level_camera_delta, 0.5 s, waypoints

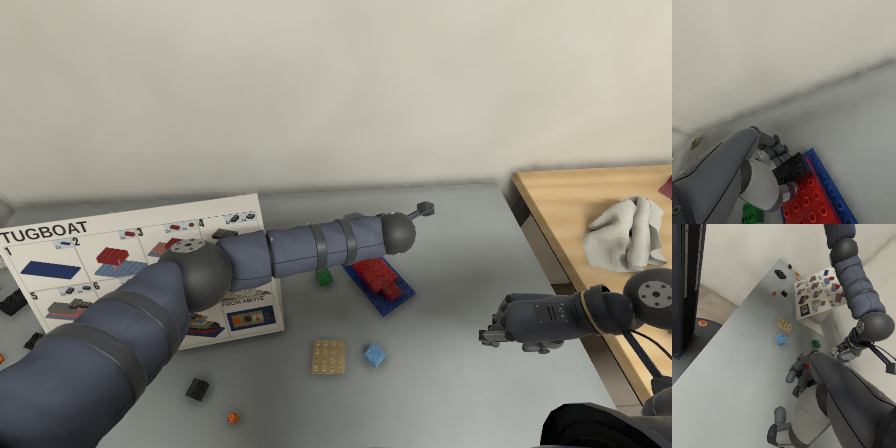R 291 553 163, 0 100 1, -99 0 14, 22, tips 17 21 106, 17 72 107, 6 43 74, -10 40 66, -21 39 59. L 50 621 415, -1 100 4, 57 4 -82, 25, tips 15 -26 124, 24 -67 125, 6 -67 124, -10 -43 56, -22 -41 51. Base. Camera 666, 0 79 61, 100 0 0

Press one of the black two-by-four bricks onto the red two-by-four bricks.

R500501502500500500501t500500500i500500500m500501500r500500500l500500500 L499498500499500500501t500502500i500498500m500498500r500500500l500500500 B500500500
